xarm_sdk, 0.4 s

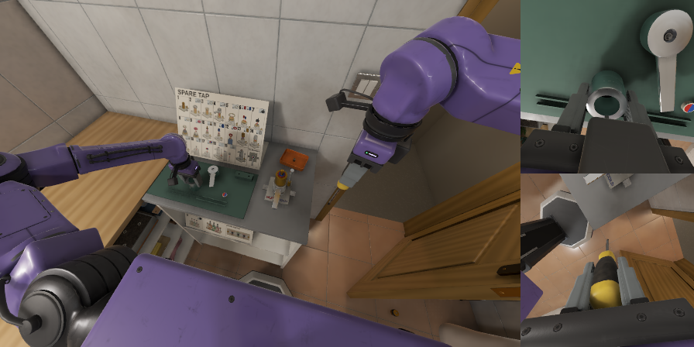R 377 -118 357, 0 0 -100, 94 -33 0, 30. L 436 389 47, 0 0 -100, -1 -100 0, 50. Base. Head 14 54. Camera 120 18 661, 56 14 -81, 25 -97 0
right.set_servo_cartesian([376.6, -117.6, 357.5, -179.9, 0.2, 70.7])
right.set_gripper_position(271)
left.set_servo_cartesian([435.9, 389.3, 47.4, -179.9, 0.0, -0.8])
left.set_gripper_position(453)
base.move(0.0, 0.0, 0.0)
head.move(14.2, 54.5)

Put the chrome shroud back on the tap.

right.set_servo_cartesian([376.7, -117.5, 357.9, -179.9, 0.2, 70.7])
right.set_gripper_position(184)
left.set_servo_cartesian([438.8, 376.4, 78.8, -180.0, -0.1, -0.8])
left.set_gripper_position(357)
base.move(-0.1, -0.1, 0.0)
head.move(14.1, 54.4)
